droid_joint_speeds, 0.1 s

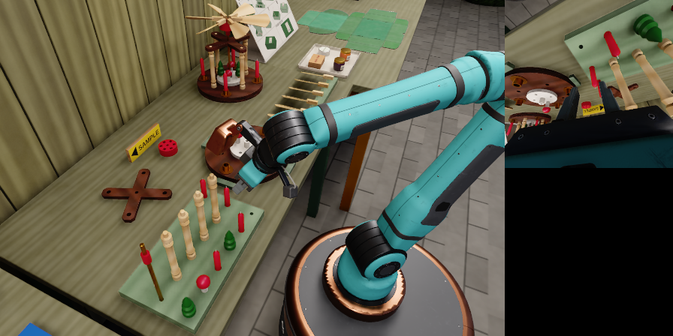R joints -56 -29 130 -26 61 59, 342 259 124, 50 5 -86, -11 99 -1, 38. Camera -76 694 742, 49 -54 -68, -75 -67 0

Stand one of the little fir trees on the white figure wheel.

[-0.67, 0.12, 0.01, -0.53, -0.01, 0.69, 0.66]
